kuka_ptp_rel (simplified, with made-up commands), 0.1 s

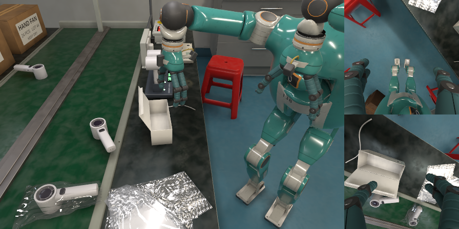R joints 110 73 -57 91 -85 103 150, 564 -268 212, 7 0 -100, 25 97 2, 99, tips 0 -60 146, 12 57 147, -12 57 147. L joints 138 52 -74 102 -64 97 -7, 434 34 275, 0 0 -100, 0 -100 0, 126, tips 0 75 145, 12 -74 147, -12 -74 147. Torso joints 363. Camera 998 194 637, -54 -56 -63, -72 69 0

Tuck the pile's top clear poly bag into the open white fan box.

R: PTP_REL {A1 0.20, A2 -3.16, A3 -0.75, A4 -2.32, A5 -1.59, A6 -1.31, A7 1.74}
R: GRIP(83.9)
R: SET_thumb({thumb_x 0.0, thumb_y 2.4, thumb_z -0.2})
R: SET_index({index_x 0.0, index_y -4.5, index_z -0.3})
R: SET_middle({middle_x 0.0, middle_y -4.5, middle_z -0.3})
L: PTP_REL {A1 -1.11, A2 4.00, A3 0.73, A4 2.81, A5 0.23, A6 0.49, A7 -1.18}
